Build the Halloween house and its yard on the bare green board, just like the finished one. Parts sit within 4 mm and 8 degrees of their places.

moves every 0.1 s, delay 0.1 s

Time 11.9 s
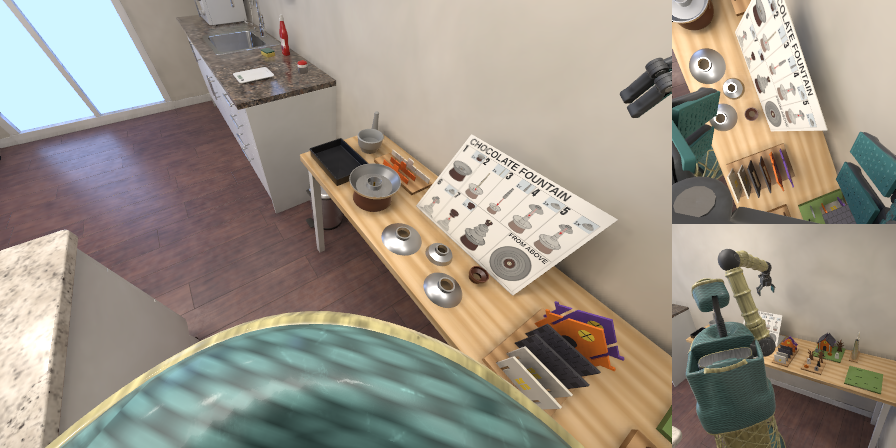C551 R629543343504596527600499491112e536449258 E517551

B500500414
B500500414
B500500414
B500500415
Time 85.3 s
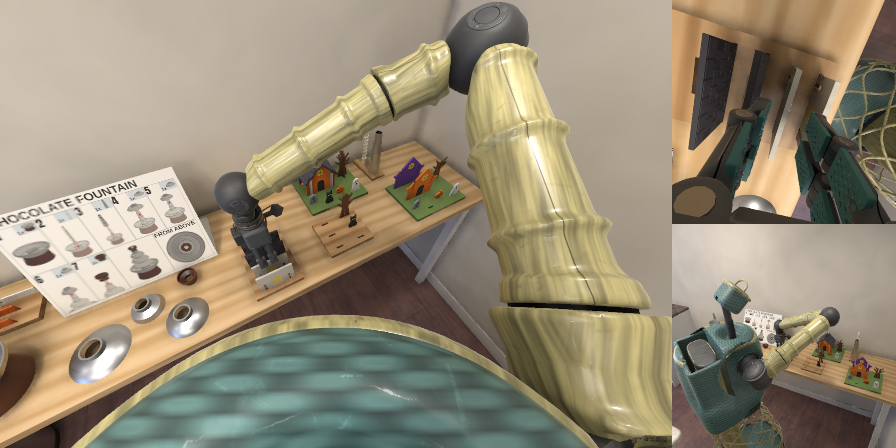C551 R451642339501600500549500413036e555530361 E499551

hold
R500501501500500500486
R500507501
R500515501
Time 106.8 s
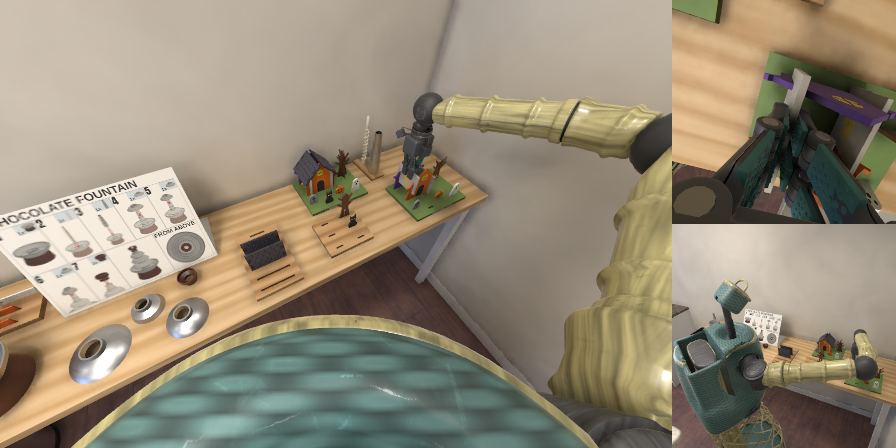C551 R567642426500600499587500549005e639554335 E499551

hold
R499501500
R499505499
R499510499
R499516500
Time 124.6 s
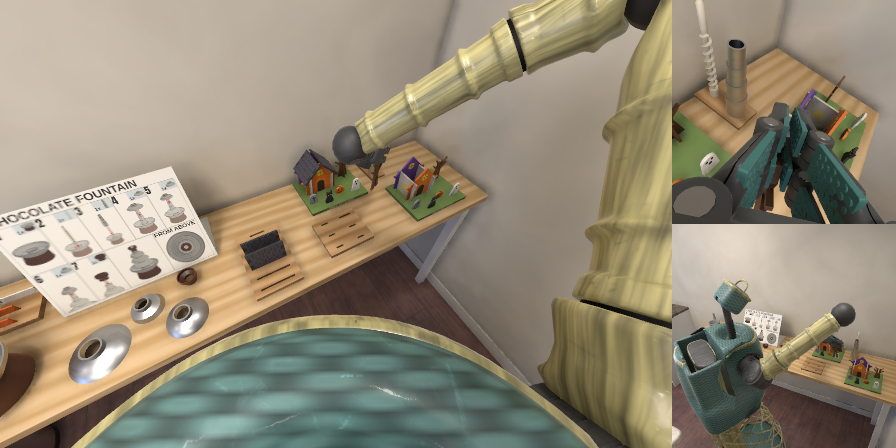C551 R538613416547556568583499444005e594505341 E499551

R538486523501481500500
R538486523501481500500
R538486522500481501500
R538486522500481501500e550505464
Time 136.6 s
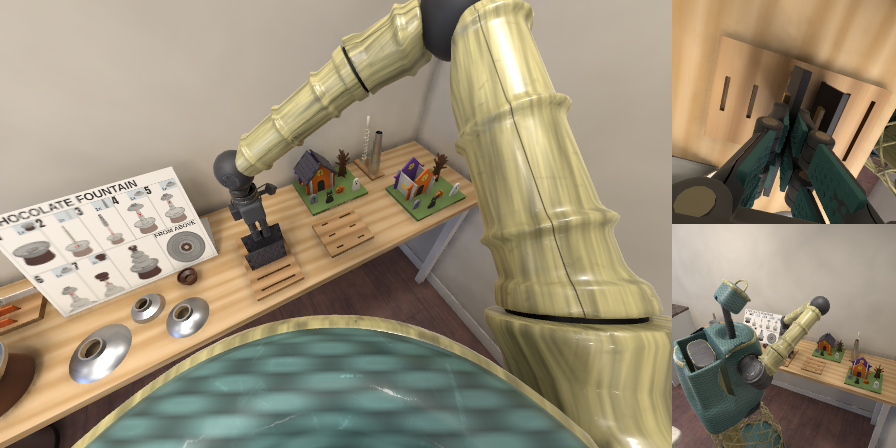C551 R445642360501600500550500413005e544515354 E499551

R544484524498488493500
R545487525498486492500
R546489525498485491500
R546490525498485490500e525501499
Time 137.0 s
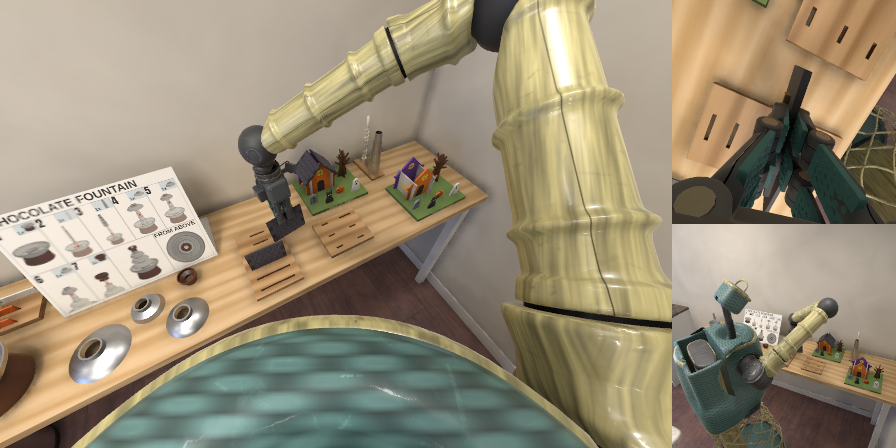C551 R464634370510600498563493423005e559513353 E499551

R546490526498485490500e524500498
R546491526497485491500
R546491526497485491500
R546490526498485491500
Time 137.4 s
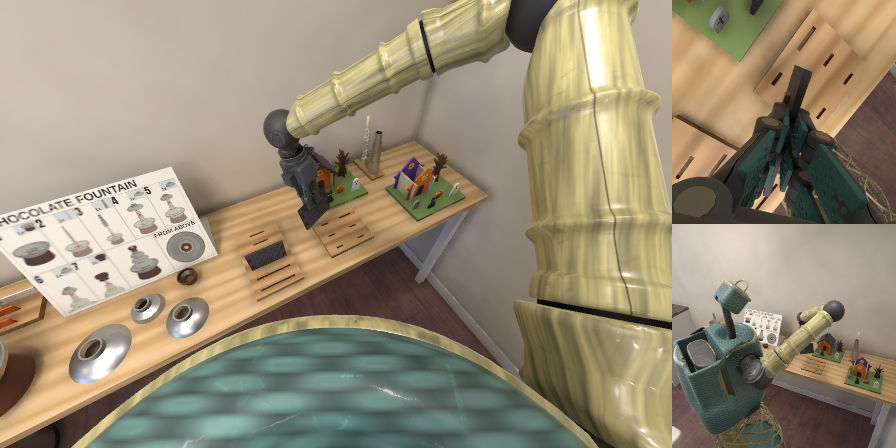C551 R484630381523597498577481439005e571513352 E499551

R546490526498485491500
R546490526498485490500
R546490526498485490500
R546490526498485491500
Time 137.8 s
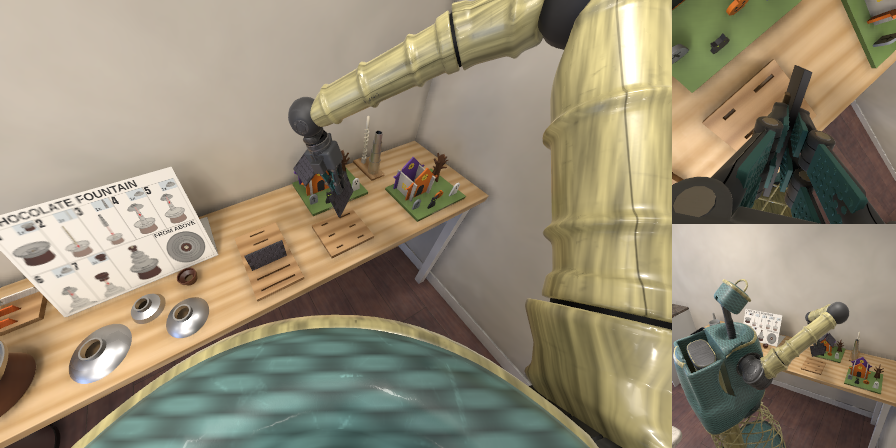C551 R504625392535594501585468459005e579511350 E499551

R547490526498485491500
R547490526498485491500
R546490526498484491500
R546490526499484491500
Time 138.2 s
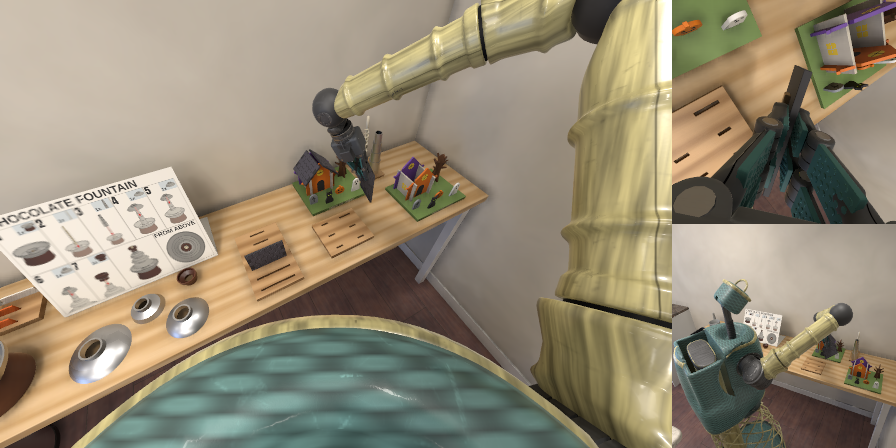C551 R524621403546589507588456479005e587509347 E499551

R546489527499485491500
R546489526498485491500
R546490526498485491500
R545490527498485491500e519500492
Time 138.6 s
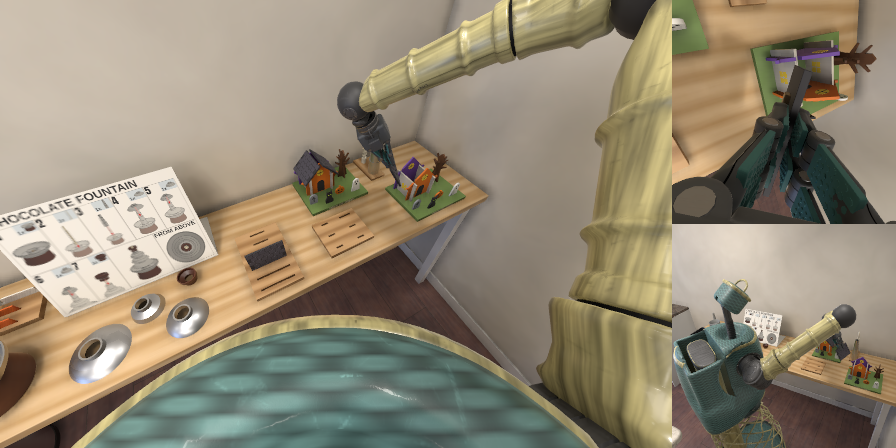C551 R544617414554583515584445501005e595507343 E499551

R546492527498485491500e519500492
R547495527498484491500e517500492
R546502526499485491500e517503494
R543511525499486492500
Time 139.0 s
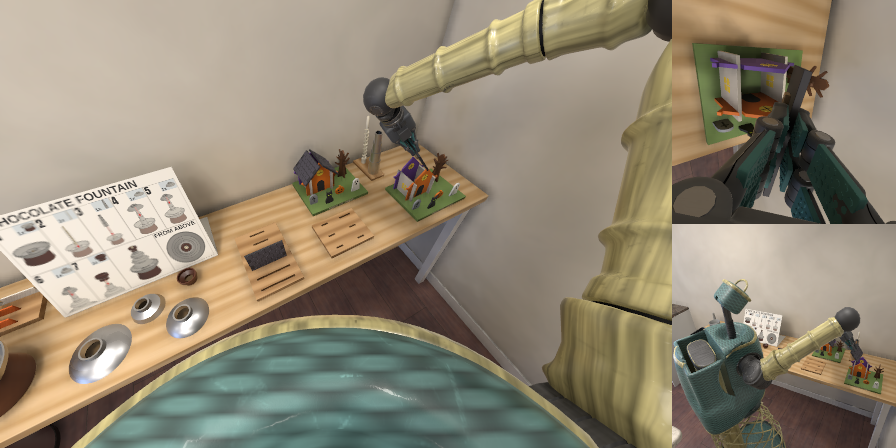C551 R564614426559577525574436521005e604507339 E499551

R535522521499489493500
R523533514499492495500
R512534507500495497500
R503527502
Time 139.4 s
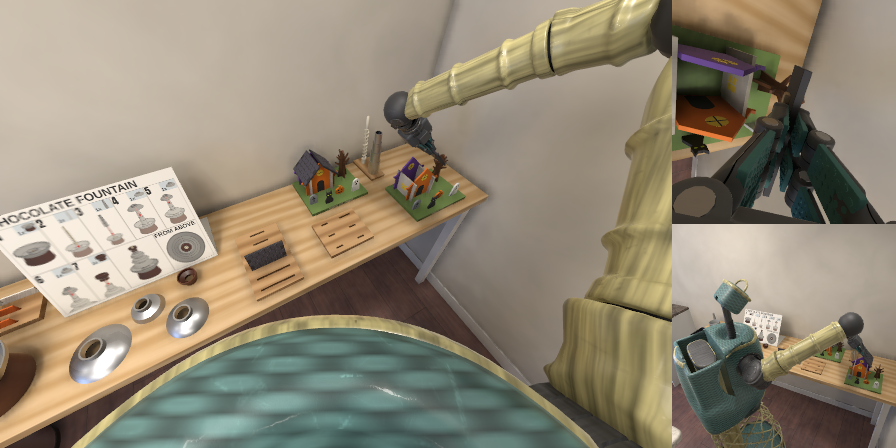C551 R580622434562572533563430534005e608512340 E499551

R500515500
R499506499
hold
hold
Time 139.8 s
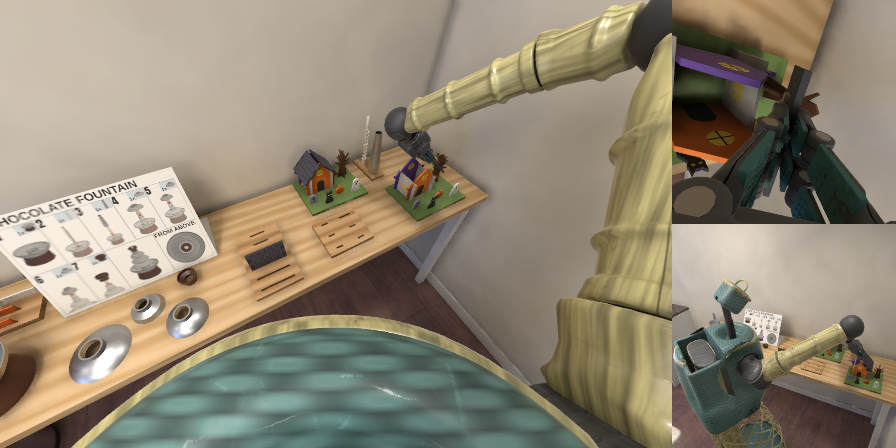C551 R581630435562571534562429535005e608516342 E499551

hold
R498504500500500499500
R498509500
R498510500501500499500
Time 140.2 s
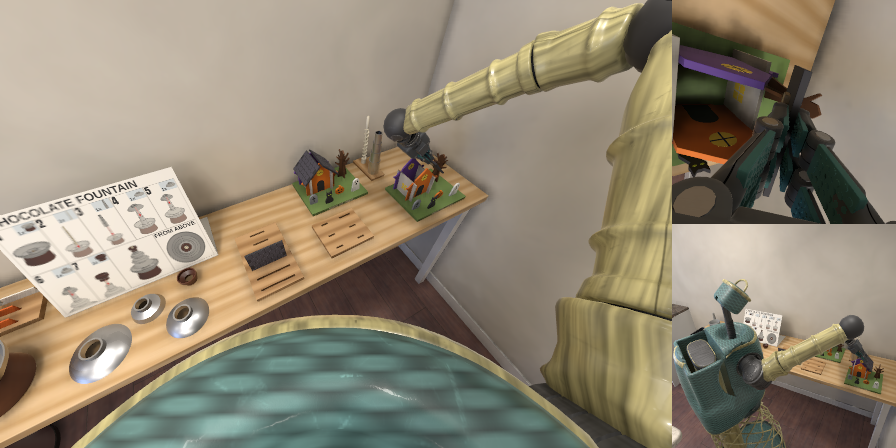C551 R581632435562570534561429535005e607517343 E499551

R498509499
R497507498
R496505497
R496504497
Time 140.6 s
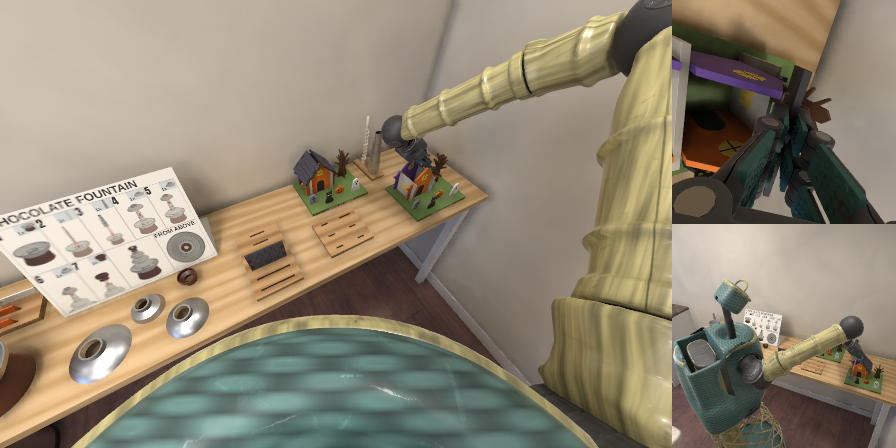C551 R580635434563570535561428534005e606519345 E499551

R496504498
R498503499
hold
hold
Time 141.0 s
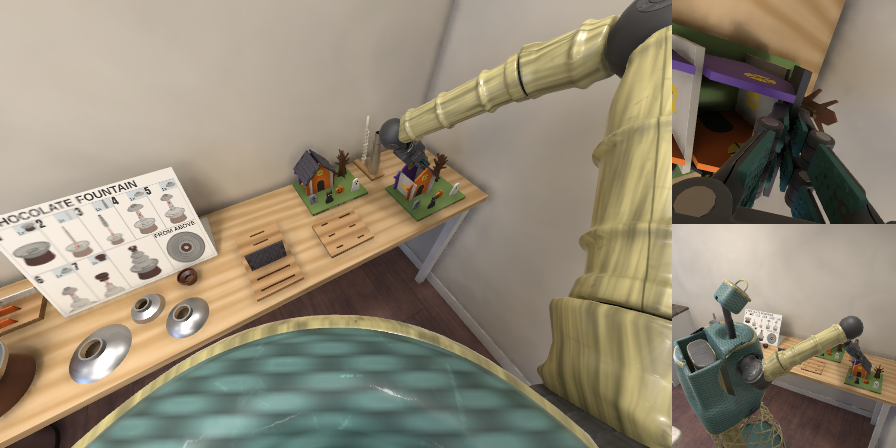C551 R579637434563570535561428534005e605519345 E499551

R499500500500500500530
hold
hold
hold
R499499499
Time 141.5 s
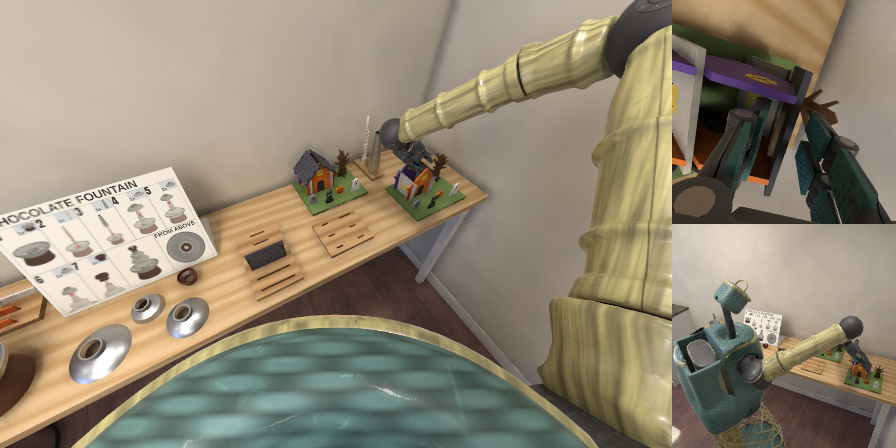C551 R578637434563570535561428534036e605519345 E499551

R494493496
R488485493
R485472491
R482465489499499501500
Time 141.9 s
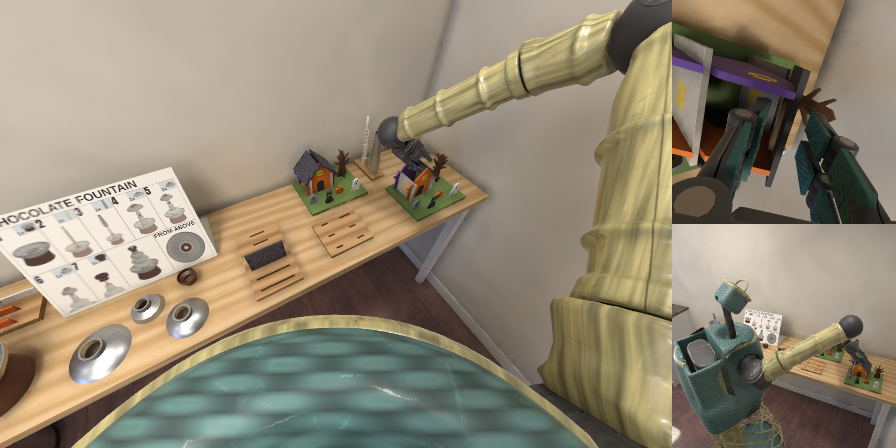C551 R576634432563570535561428534036e604517344 E499551

R473472483498495504500
R465485477497490507500
R464495477496487509500
R467499479495486510500
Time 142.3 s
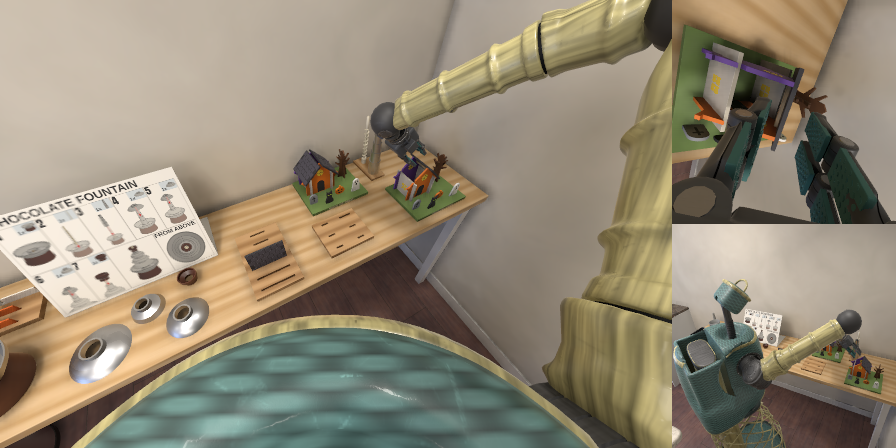C551 R565623425556574538562433541036e606509339 E499551

R469502480495485511500
R470503480495485511500
R470504480495485511500e522508491
R470504481495485511500e521510493
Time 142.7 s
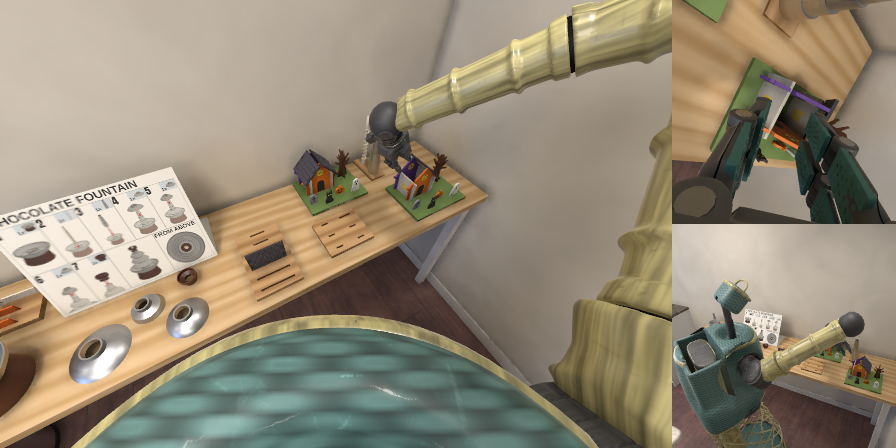C551 R551623416535584542560445558036e613508335 E499551

R470504481495485511500e519511494
R469504481495485511500
R470505480495485511500
R469504480495485511500
